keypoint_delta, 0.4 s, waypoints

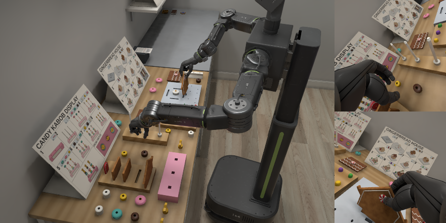R 90 830 1381, -17 95 -24, -97 -13 19, 3, tips 13 34 104, 18 50 106, 4 48 105, -8 34 56, -18 33 50. L -116 806 880, 0 100 0, 72 0 -69, 24, tips 13 -21 104, 20 -58 105, 5 -57 105, -8 -34 56, -18 -33 50. Base. Camera 969, -1 62 79, 100 1 0

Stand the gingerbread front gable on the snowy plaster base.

R498506495497501505506503507t502517493i500493498m500491496r500500500l500500500 L500500500t500500500m499500499r500499500l501500500 B500500500
